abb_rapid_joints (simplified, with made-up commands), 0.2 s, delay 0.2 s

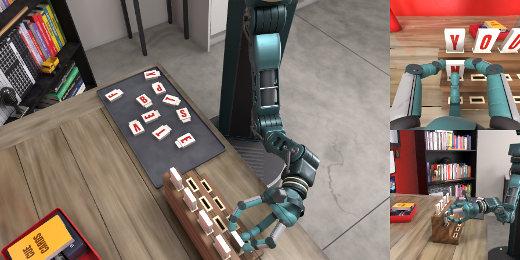R joints -15 30 100 -45 -48 160, 681 -25 881, 59 -72 -37, -78 -41 -47, 29, tips 0 -29 152, 26 15 152, -9 5 146. Torso joints 439. Base. Camera 920 -97 1587, -60 -9 -79, -13 99 -1
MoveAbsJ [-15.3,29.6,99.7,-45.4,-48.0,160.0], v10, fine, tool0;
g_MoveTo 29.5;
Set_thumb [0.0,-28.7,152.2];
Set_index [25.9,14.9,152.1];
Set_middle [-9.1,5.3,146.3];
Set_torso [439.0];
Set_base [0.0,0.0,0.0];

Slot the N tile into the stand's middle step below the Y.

MoveAbsJ [-15.4,28.5,98.5,-47.1,-46.4,162.4], v40, fine, tool0;
g_MoveTo 15.1;
Set_thumb [0.0,-17.4,148.0];
Set_index [11.9,7.0,146.1];
Set_middle [-11.2,6.6,147.2];
Set_base [0.1,0.0,0.0];
